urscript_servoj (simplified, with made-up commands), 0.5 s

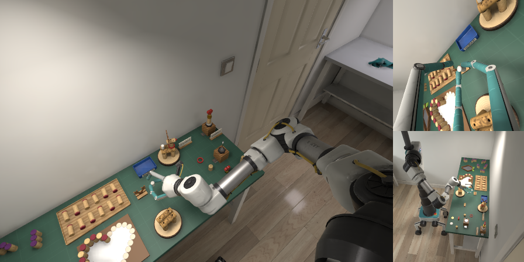R joints 51 40 -101 112 -7 -63 -88, 588 -45 124, 75 17 -64, -63 -14 -77, 21, tips 0 -22 199, 12 7 200, -12 7 200. Torso joints 510. Base. Camera 163 111 940, 46 -46 -76, -70 -71 0
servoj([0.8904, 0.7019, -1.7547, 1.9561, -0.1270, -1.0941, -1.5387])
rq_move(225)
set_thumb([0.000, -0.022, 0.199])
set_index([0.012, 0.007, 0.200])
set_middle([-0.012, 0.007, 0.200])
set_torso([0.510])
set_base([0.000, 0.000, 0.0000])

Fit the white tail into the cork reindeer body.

servoj([0.7865, 0.6469, -1.8290, 2.1598, -0.2742, -1.3516, -1.5204])
rq_move(247)
set_thumb([0.000, -0.022, 0.200])
set_index([0.006, 0.006, 0.199])
set_middle([-0.006, 0.007, 0.198])
set_base([0.000, 0.000, -0.0001])
